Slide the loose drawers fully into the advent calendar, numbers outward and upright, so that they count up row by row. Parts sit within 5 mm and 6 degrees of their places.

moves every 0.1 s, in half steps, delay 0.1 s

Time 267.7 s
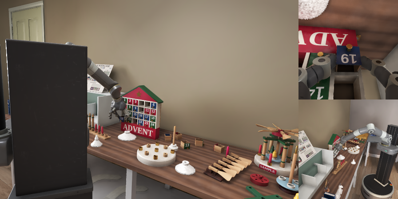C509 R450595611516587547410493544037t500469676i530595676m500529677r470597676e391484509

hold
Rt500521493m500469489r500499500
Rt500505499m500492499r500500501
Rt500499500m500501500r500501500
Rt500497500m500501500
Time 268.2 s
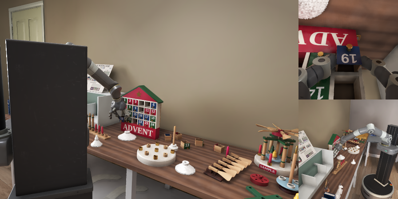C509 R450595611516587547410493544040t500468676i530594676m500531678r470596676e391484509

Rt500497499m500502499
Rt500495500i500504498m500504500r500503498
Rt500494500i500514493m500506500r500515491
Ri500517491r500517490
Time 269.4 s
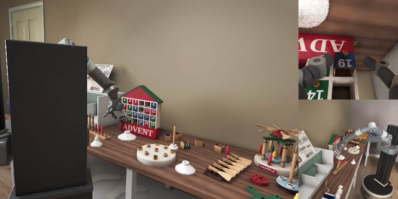C509 R444595604515587548409493541053t500461676i530621660m500537678r470621661e388478504

R473500505497488499500
R478500514500488500500i500504496
R488500519501490502500
R505498527i500503498
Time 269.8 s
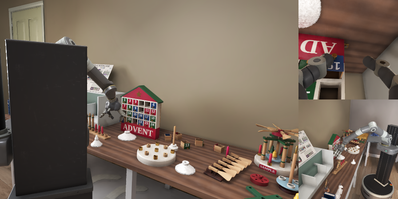C509 R439595607511587549406493533053t500461676i530622659m500537678r470623658e388478505

R517498534
R521498534
R517496527
R512498519
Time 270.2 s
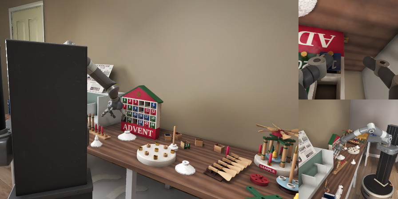C509 R443595613510587548406493533053t500461676i530624657m500537678r470623658e391483508

R507498512
hold
hold
R493498481
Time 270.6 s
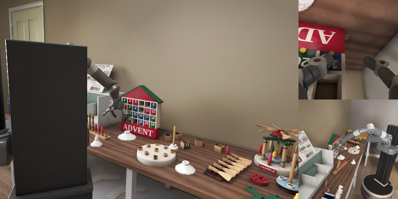C509 R443595615510587548406493533052t500462675i530625657m500537678r470623658e392485509

R484494458497498499500t500499501
R478482434492498502500t500499500
R476472419486498504500
R474468412483498506500
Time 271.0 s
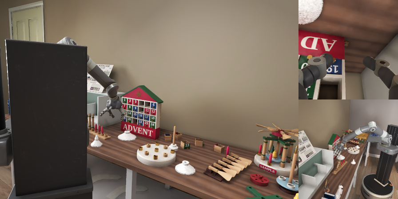C509 R438590599508590543405493532053t500460676i530625657m500537678r470623658e388475502

R467468412481498507500
R450472418483500506500
R432478424484500505500
R418484431486502504500
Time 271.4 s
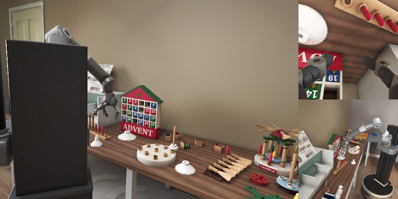C509 R428585584504594534406492532053t500460676i530625657m500537678r470623658e381464492

R411488435488502503500
R408490442491502501500
R407490444492502502500
R405490445492502502500
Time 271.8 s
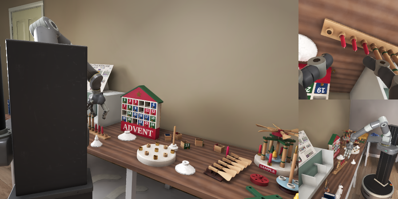C509 R406582569502596527406493534053t500460676i530625657m500537678r470623658e370459479

R404488447492500502500
R402490448492498502500
R405488448492498502500
R406486450492498502500e474486443
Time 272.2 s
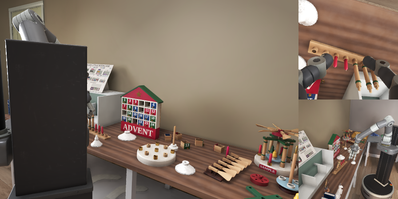C509 R385580557501597522406493534053t500460676i530625657m500537678r470623658e361455466

R409486448492498502500e480486444
R417486450e480488444
R430486454496498500500e483488449
R447488464
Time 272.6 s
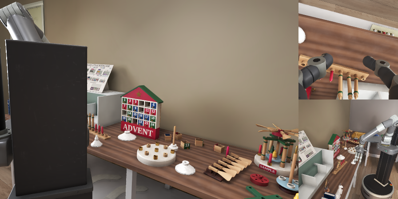C509 R368577546500598519406493533053t500460676i530625657m500537678r470623658e357452454

R465492474
R483496487
hold
hold
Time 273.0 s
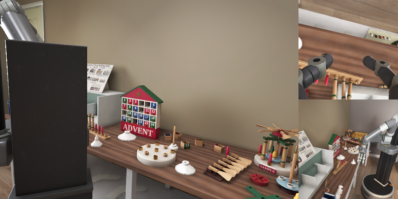C509 R364576543500598519406493533053t500460676i530625657m500537678r470623658e356452450

hold
hold
hold
R501502502
hold
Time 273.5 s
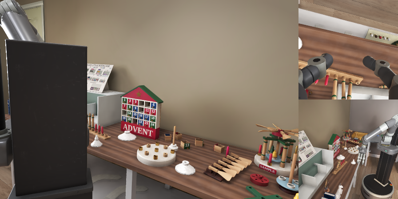C509 R364576544500598519406493533053t500460676i530625657m500537678r470623658e356452450

hold
hold
B498500497
B493500491
B486500484
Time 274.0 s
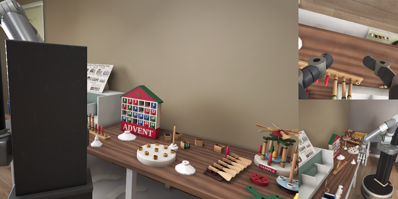C509 R366576544500598519406494534053t500460676i530625657m500537678r470623658e357452450

B478500478
B472500473
B465500466
B459501457
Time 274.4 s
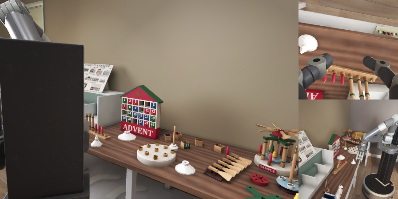C509 R386576537502598518411494545053t500460676i530625657m500537678r470623658e365452445

R503498498 B454501448
B450502442
R500500500 B446502436
B442502431
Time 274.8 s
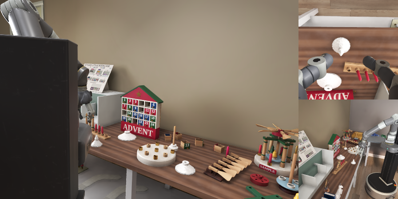C509 R417576520506598518421494561053t500460676i530625657m500537678r470623658e379452434

B440503427
R502500499 B438503422
B438504421
B438504420
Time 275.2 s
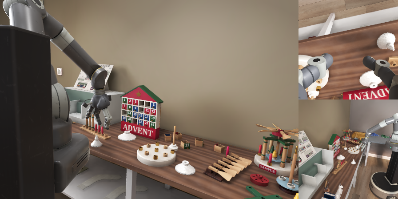C509 R450576491509598516437493577053t500460676i530625657m500537678r470623658e393452416

B438504421
B440504424
B442504426
B446503431
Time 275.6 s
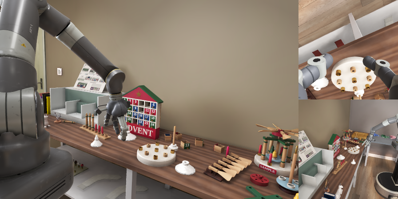C509 R476576455513598513457493590053t500460676i530625657m500537678r470623658e403452396

R498500501 B450503437
B454503442
B460502449
B466502458
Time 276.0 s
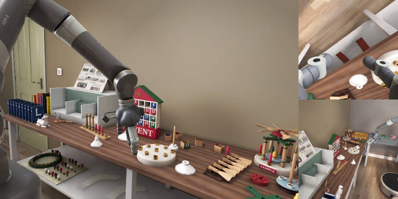C509 R489576424515598511474493596053t500460676i530625657m500537678r470623658e407452379

R499500503 B473501466
R499500503 B479501475
B487501483
R499502503 B494501491
